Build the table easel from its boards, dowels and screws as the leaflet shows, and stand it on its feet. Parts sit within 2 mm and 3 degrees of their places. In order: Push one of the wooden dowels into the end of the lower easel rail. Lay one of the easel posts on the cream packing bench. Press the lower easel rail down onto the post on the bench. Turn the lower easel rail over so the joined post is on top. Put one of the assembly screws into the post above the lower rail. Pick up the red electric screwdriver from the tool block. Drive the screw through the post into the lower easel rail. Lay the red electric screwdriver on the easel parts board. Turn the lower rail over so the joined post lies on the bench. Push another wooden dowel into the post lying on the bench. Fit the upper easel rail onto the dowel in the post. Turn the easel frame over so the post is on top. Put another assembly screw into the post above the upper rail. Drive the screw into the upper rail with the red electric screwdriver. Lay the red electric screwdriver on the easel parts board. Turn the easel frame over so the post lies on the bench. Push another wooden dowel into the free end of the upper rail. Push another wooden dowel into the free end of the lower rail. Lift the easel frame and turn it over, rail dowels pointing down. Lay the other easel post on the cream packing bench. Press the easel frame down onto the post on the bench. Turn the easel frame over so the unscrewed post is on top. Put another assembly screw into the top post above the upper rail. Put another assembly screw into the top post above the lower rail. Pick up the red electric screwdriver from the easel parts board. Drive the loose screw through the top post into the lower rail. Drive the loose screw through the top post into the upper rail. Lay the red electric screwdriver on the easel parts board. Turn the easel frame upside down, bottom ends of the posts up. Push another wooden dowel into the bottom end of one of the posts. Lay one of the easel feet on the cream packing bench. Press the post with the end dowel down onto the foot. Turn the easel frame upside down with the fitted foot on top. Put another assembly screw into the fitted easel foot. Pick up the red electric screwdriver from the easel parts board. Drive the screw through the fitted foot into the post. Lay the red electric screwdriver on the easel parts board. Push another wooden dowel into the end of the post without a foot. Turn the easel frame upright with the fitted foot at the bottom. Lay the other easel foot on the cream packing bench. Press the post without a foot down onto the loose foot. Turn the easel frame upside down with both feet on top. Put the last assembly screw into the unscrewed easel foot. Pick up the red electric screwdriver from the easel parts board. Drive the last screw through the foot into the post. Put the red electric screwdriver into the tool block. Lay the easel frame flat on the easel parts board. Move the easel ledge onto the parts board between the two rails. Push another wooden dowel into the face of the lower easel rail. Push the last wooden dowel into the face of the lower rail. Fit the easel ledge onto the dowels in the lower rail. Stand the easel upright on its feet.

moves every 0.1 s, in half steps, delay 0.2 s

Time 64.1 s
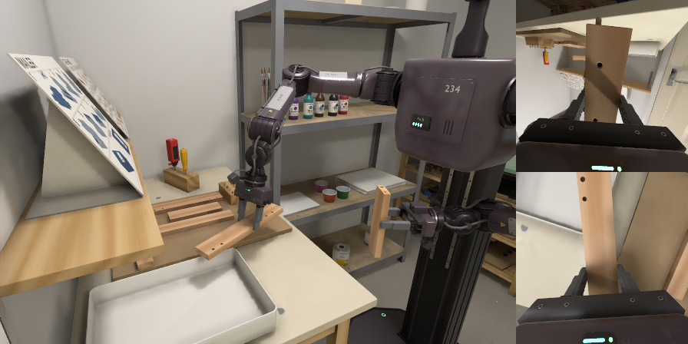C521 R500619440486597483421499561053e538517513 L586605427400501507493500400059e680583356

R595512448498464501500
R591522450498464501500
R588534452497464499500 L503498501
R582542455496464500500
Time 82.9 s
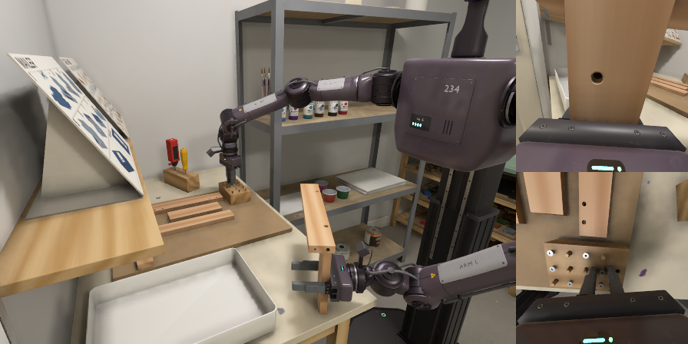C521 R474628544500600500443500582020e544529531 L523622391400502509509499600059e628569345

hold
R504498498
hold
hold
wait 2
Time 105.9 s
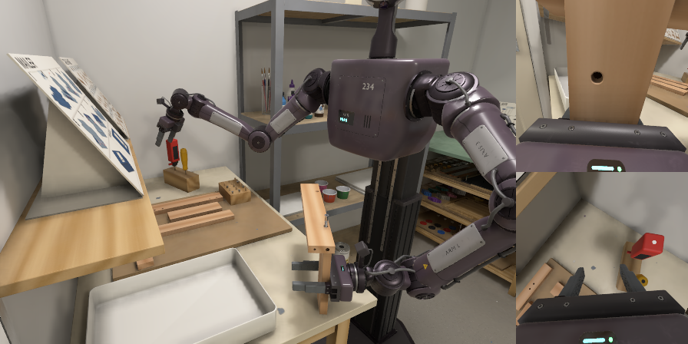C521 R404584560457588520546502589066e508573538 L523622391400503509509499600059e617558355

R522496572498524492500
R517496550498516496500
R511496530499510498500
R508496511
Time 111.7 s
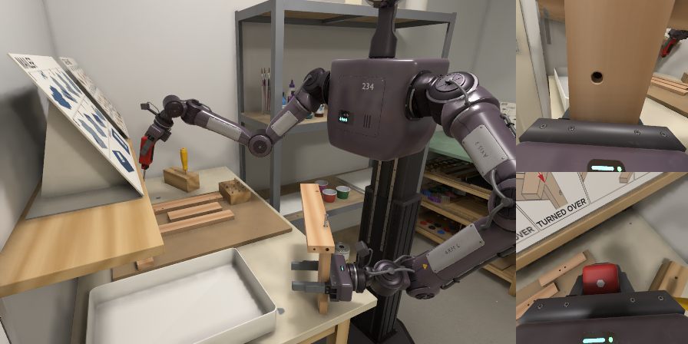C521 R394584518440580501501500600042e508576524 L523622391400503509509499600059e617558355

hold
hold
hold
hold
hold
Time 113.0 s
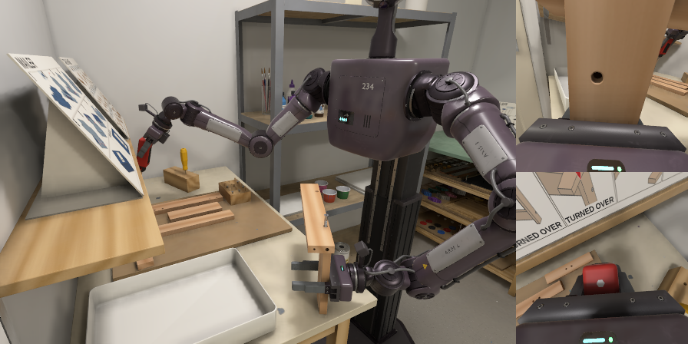C521 R393584516439579499499500600042e508577524 L523622391400503509509499600059e617558355

L496498502 B497504499
L496498505 B496505499
L493498504 B496506498
L491498505502498499500 B496507498
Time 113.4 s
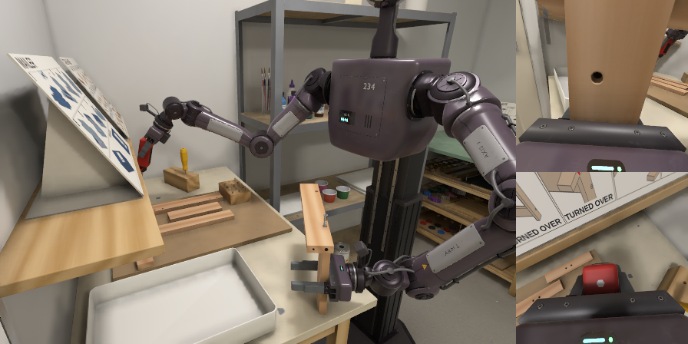C521 R395584516439579499499500600042e510577523 L522622391400503509509499600059e617559354

L488498504 B495508498
L487498505 B494508497
L487498505 B494509497
L484498508 B493510497
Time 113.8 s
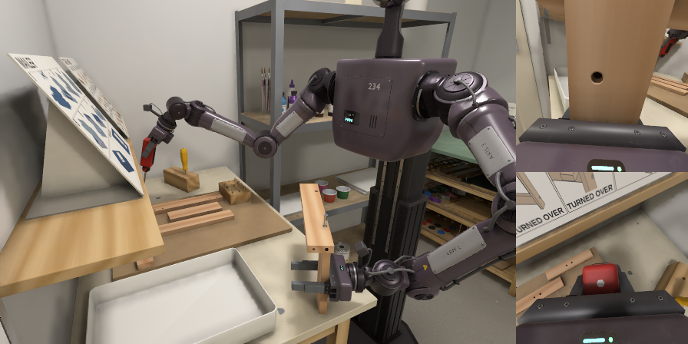C521 R398584515439579499499500600042e514577522 L522622391400503509509499600059e618559353

L483498507503498501500 B493511497
L483498507 B493511497
L482498509500498500500 B492511497
L480498508 B491512496
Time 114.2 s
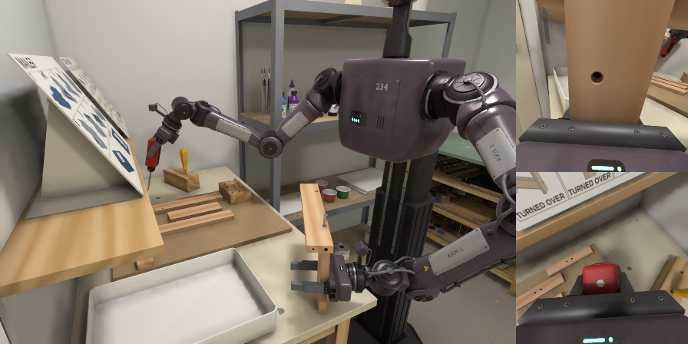C521 R404584515439579500500500600042e519577521 L522622391400503509509499600059e619561352

L480498508 B491513496
L480498508503498501500 B491513496
L480498508 B491513496
L479498511502498499500 B491514496
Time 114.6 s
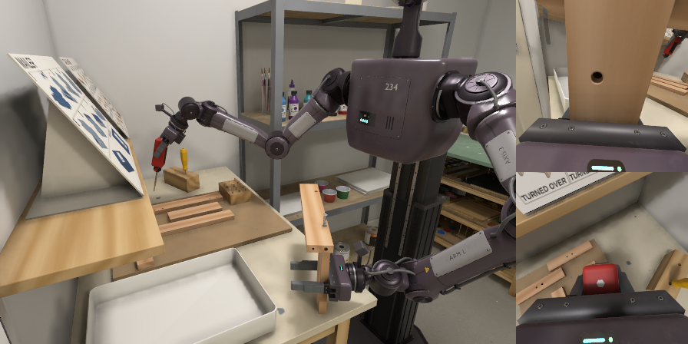C521 R410584515439579501502500600042e526577519 L522622391400503509509500600059e621563350

L477498512 B491514496
L478498509 B491514496
L477498508502498499500 B491514496
L478498509 B491514496
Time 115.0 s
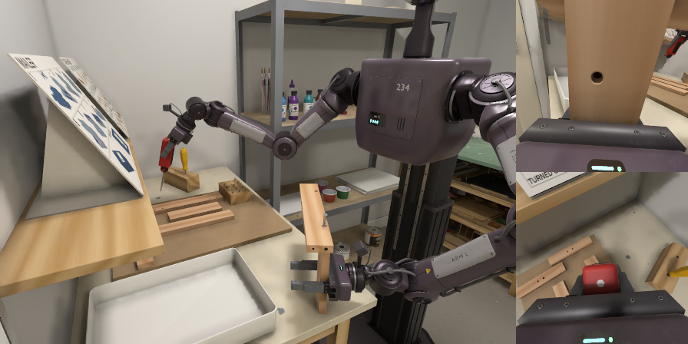C521 R417584514439579501503500600042e533577517 L522622391400503509509499600059e623564349

L480498508501498502500e477506512 B491514496
L480498508 B491513496
L479498507502498499500 B491513496
L478498509 B491513496
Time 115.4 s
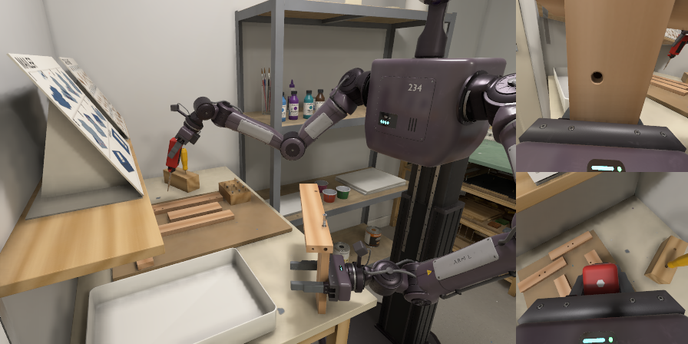C521 R424584513439579502504500600042e540577515 L522622391400502509509499600059e623566347

L480498508 B491513496
L481498508 B492512496
L483498507500498500500 B492512496
L483498507 B492511497
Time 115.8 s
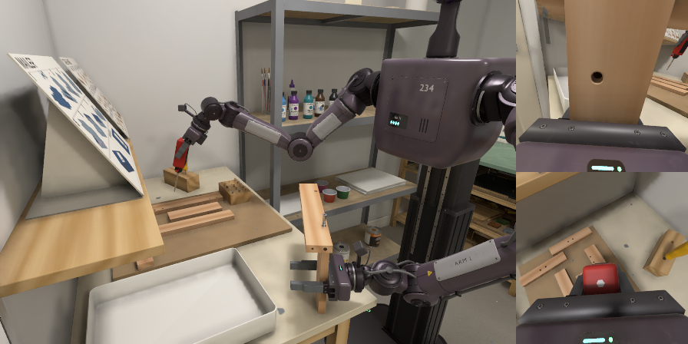C521 R431584512439579503505500600042e547577513 L522622391401503510510499600059e625567346

L483498507503498501500 B493510497
L485498506 B494510497
L486498507 B494509497
L488498504 B494508498
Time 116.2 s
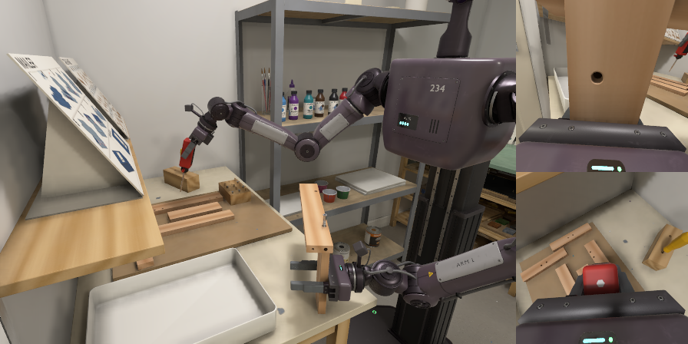C521 R437584512439579504506500600042e552577511 L522622391400503509509499600059e626568346

L491498505 B495507498
L491498505502498499500 B496507498
L493498504 B496506498
L495498503 B497505499
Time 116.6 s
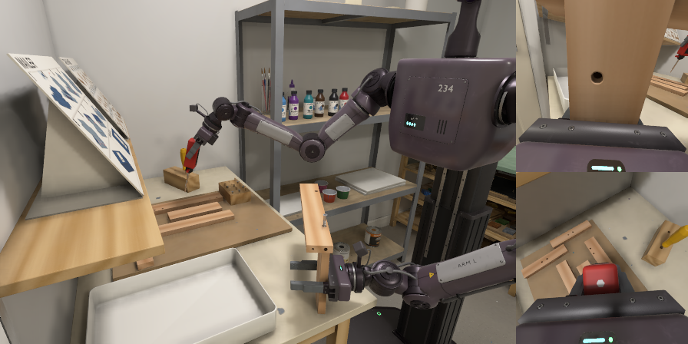C521 R441584511439579504507500600042e556577509 L522622391401503510510499600059e627568346

L498498501 B497503499
L498498501 B498502499
B499502499
hold
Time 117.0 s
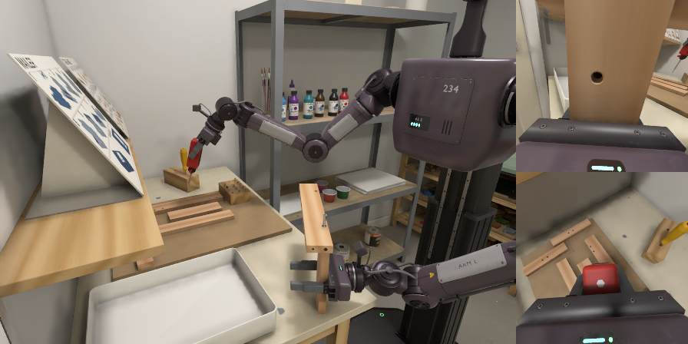C521 R443584511439579504507500600042e558577509 L522622391400503509509499600059e628569346

hold
hold
hold
hold
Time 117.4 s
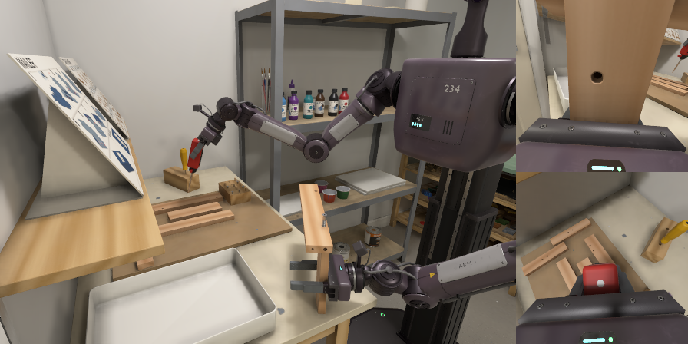C521 R443584511439579504508500600042e559577509 L522622391400503509509499600059e628569345

Re493488517
Re489482531
Re486478534
Re486474534
Re487470536
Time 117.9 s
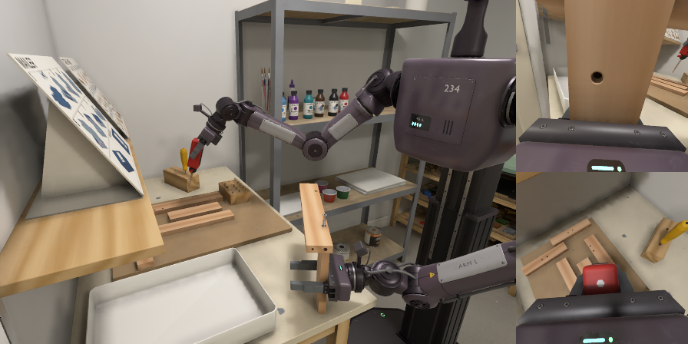C521 R443584511439579505508500600042e557574514 L522622391400503509509499600059e628569345

Re488468538
Re487466541
Re488462542
Re490460541
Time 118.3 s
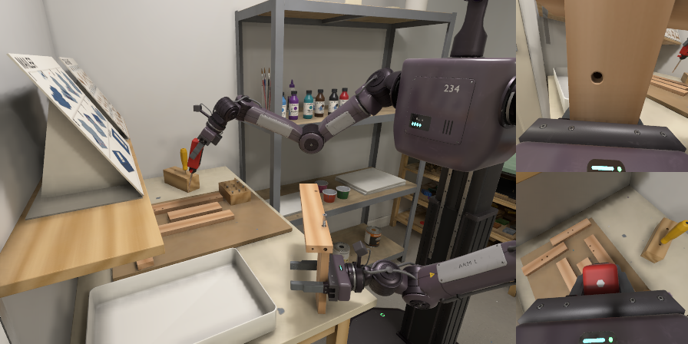C521 R443584511439579505508500600042e555568522 L522622391400503509509499600059e628569345

Re492458540
Re491454539
Re492452536
Re492450531
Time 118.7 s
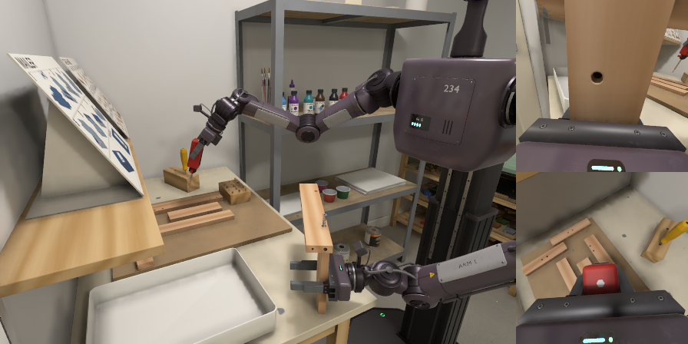C521 R443584511439579504508500600042e554559531 L522622391400503509509499600059e628569345

Re493454526
Re493456522
Re494456519
Re495458516
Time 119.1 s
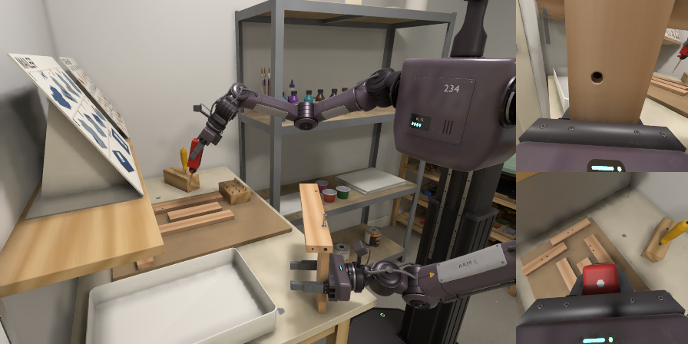C521 R443584511439579504508500600042e553549539 L522622391400503509509499600059e628569345

Re492456511
Re493458508
Re494462505
Re496466505
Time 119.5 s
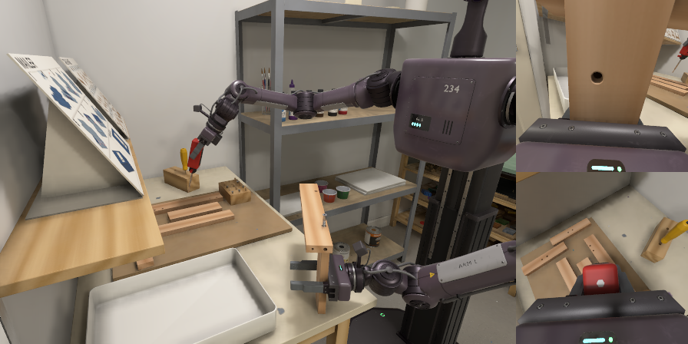C521 R443584511439579504508500600042e552539543 L522622391400503509509499600059e628569345

Re494466501
Re492464497
Re494472497
hold
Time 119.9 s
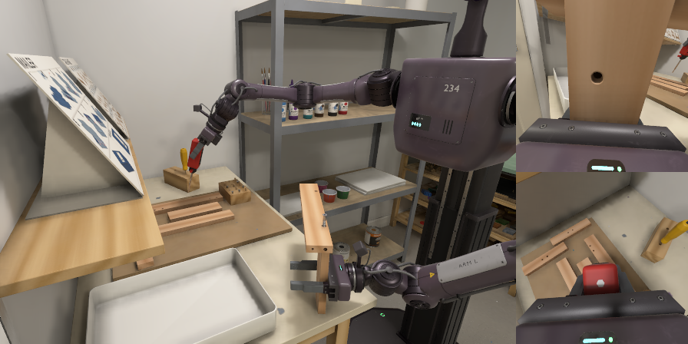C521 R443584511439579504508500600042e552531544 L522622391400503509509499600059e628569345

hold
hold
hold
R511492490504494498500
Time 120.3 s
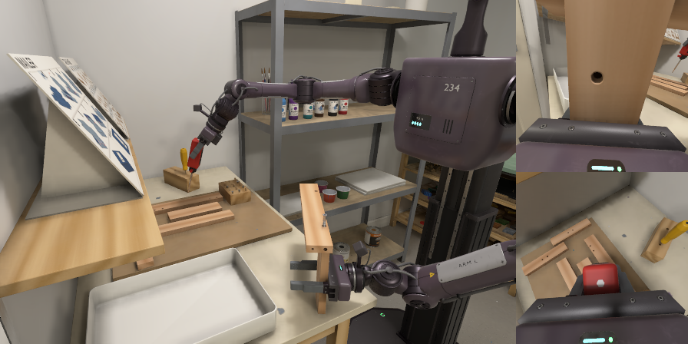C521 R443584511439579504508500600042e552530545 L522622391401503510510499600059e628569346

R520488478506488495500
R535480459510478493500
R548472441514468488500
R559466428518460484500e479482473
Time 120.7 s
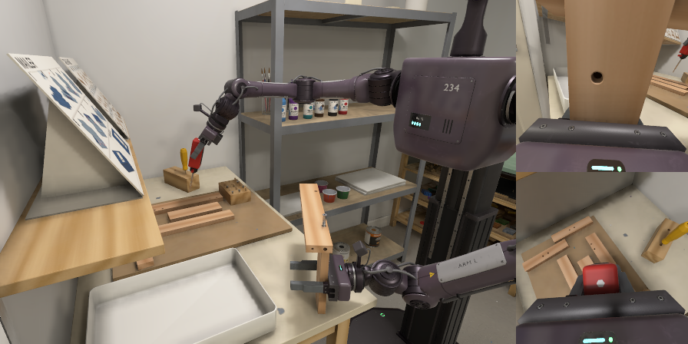C521 R446583508441581503501497600042e552529544 L522622391400503509509499600059e628569346

R567464417521456480500e472478465
R570464414521452480500e471474461
R569464412521450480500e471458459 Le499500498
R570462414519450481500e475434457
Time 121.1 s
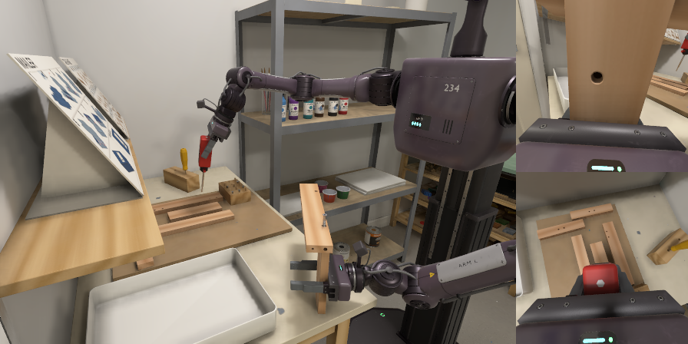C521 R459577492452588498469485594042e548524539 L522622391400503509509499600059e628569346

R571460415517450480500e485416458
R572462417513450482500e490414455
R572460417511448483500e493424452
R572460417511448483500e491434444
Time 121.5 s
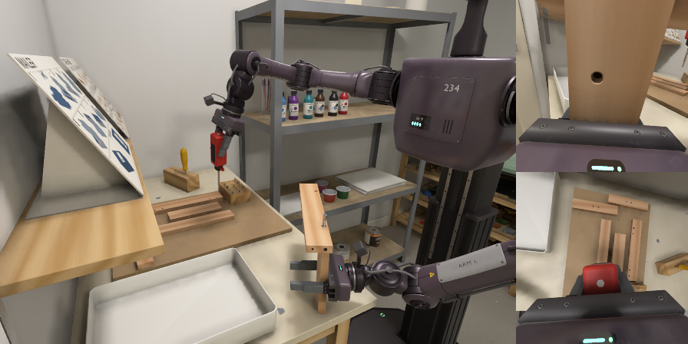C521 R474570473466594495434481573042e545508531 L522622391400503509509499600059e628569345

R572462417510446484500e493440440
R569462416505446484500e501436436
R569462416503446485500e506434434
R571460415502446486500e512436433
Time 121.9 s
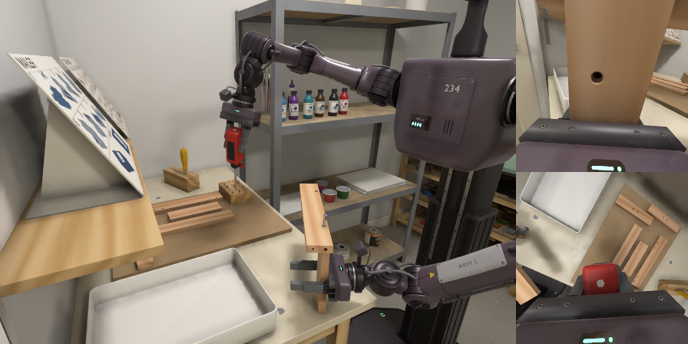C521 R489562455481598491409486539042e544494520 L522622391400503509509499600059e628569345

R571460415500446487500e517438430
R569460416497446486500e524442429
R569462416495446487500e518456432
R569462416493446488500e511474435
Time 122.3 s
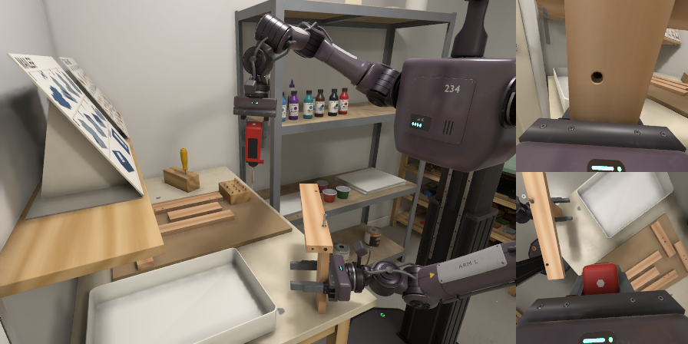C521 R504554437497599488400497499042e549481507 L522622391400503510509499600059e628569346

R569460416492446489500e511482435
R570460418487448489500e512486437
R568462419485448490500e515488438 L503496501
R568462419485448490500e516490435
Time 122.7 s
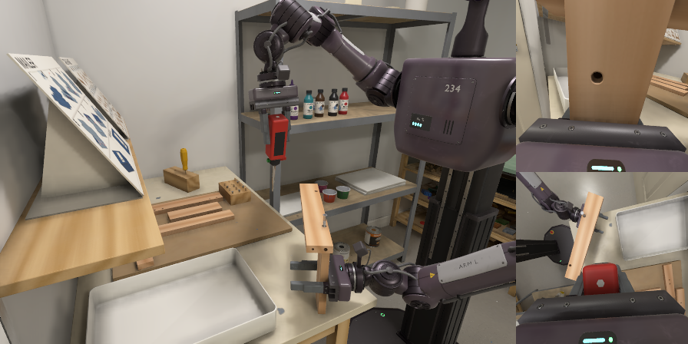C521 R519547419512598484409505459042e552476494 L522622391400503509509499600059e628569346

R568462419483448489500e517492434
R567468424483452489500
R559474435485458492500
R543488453487468493500
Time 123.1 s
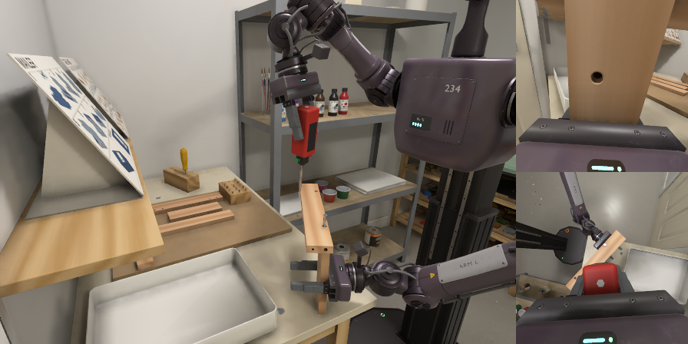C521 R534539401528594481433505426042e556473481 L522622391400503509509499600059e628569346

R530500471491478496500
R516508487495490498500
R506508499497498499500
hold
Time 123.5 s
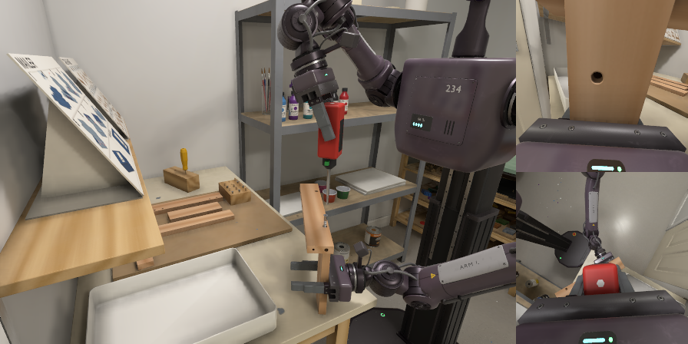C521 R542537390536591481451501413042e557474475 L522622391400503509509499600059e628569345

R501500506500500500500
R502498504
hold
hold
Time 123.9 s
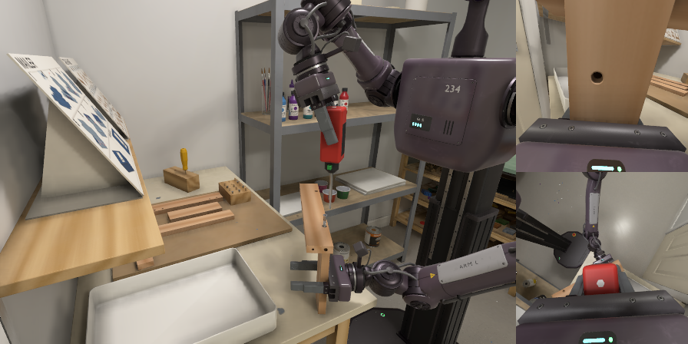C521 R542539391537591481451501413042e557475475 L522622391400503509509499600059e628569345

R503500505
R503502505
R503506505501500502500
R503510505
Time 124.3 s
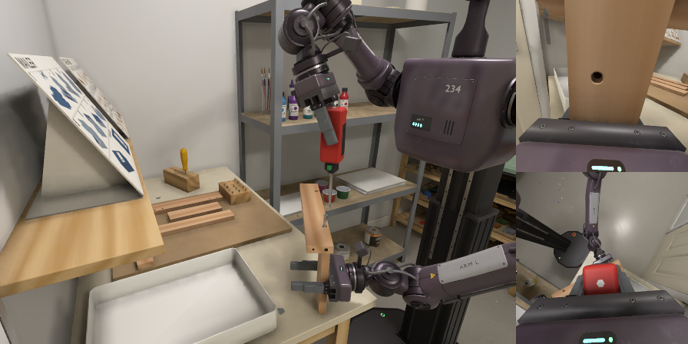C521 R542539390537591481451501413042e556475476 L522622391400503509509499600059e628569346

R503514505502500504500
R503512505
R504506503
R502502504
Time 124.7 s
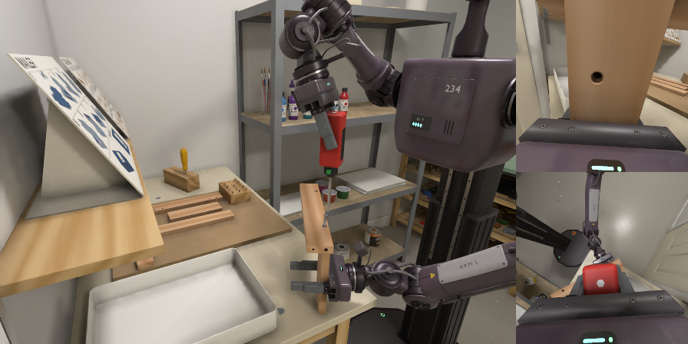C521 R542542391535592482451501413042e556476476 L522622391400503509509499600059e628569346

hold
hold
R504498503
hold
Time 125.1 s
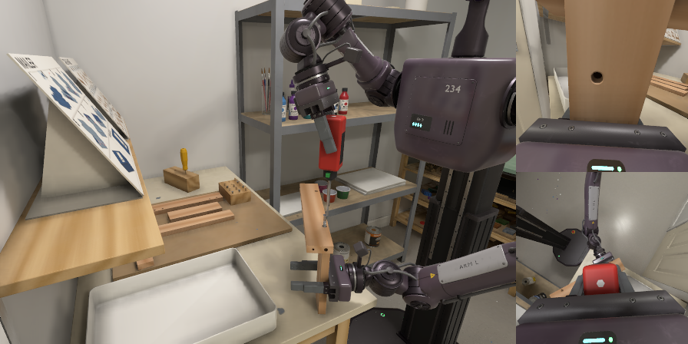C521 R542543391535592482451501413042e555476476 L522622391400503509509499600059e628569346

hold
hold
R503498505
R504498507
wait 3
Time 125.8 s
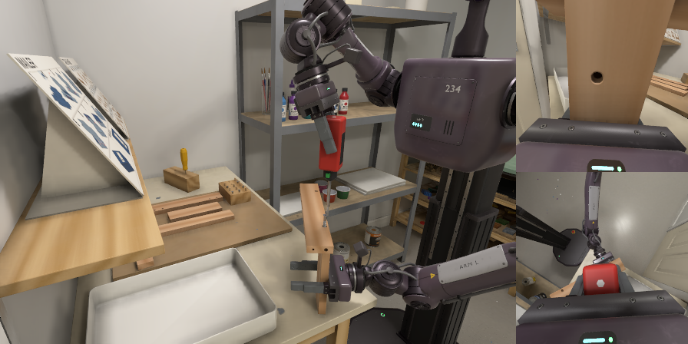C521 R542543391535592482451501413042e555477476 L522622391400503509509499600059e628569346

hold
R502498504
R502500504
R501500502
R501504502
R504506503
R502510504
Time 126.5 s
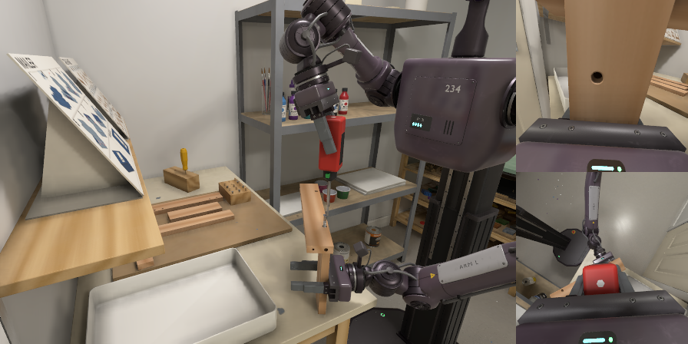C521 R542544391535592482451502413042e555477476 L522622391400503510510499600059e628569346

R501514502
R502518504
R502520504
hold
